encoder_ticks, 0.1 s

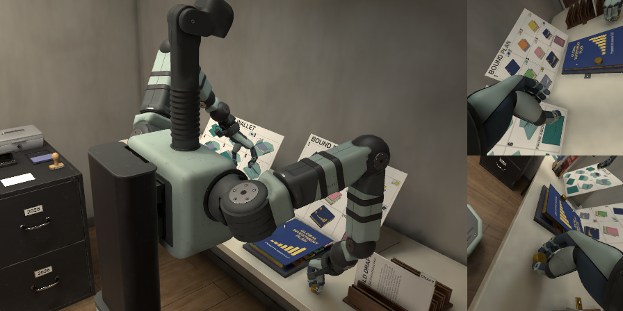R joints 112 12 -10 117 -42 8 -88, 381 -157 13, -1 0 -100, 36 93 0, 18, tips 13 24 104, 18 54 106, 3 54 105, -11 50 102. L joints 150 24 -19 112 -24 -20 -54, 466 292 204, -11 -4 -99, -80 60 6, 36, tips 13 -15 104, 18 -64 105, 3 -63 105, -11 -64 102. Torso joints 737. Base. Camera -439 -806 843, 57 72 -39, 79 -61 3
3323,2181,1939,3384,1573,2144,1045,18,13,24,104,18,54,106,3,54,105,-11,50,102,3760,2319,1826,3324,1770,1820,1434,36,13,-15,104,18,-64,105,3,-63,105,-11,-64,102,737,0,0,2048

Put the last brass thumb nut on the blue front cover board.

3354,2178,1932,3407,1574,2137,1048,3,14,38,100,18,43,102,3,49,103,-11,48,102,3760,2319,1826,3325,1770,1821,1433,36,13,-15,105,18,-63,105,3,-63,105,-11,-64,102,737,0,0,2048
